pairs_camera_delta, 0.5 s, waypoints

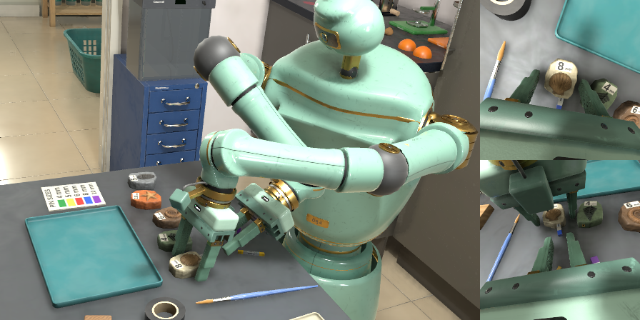R -28 150 1125, -76 58 -29, -58 -43 69, 24. L -86 176 1081, -32 90 30, -57 -44 69, 68. Camera 1518, 13 -88 -45

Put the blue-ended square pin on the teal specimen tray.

R: position x=-22 y=+11 z=-12 | L: position x=+0 y=+0 z=+0 rotation rx=+0.1 ry=+0.0 rz=+0.0 grip=-29
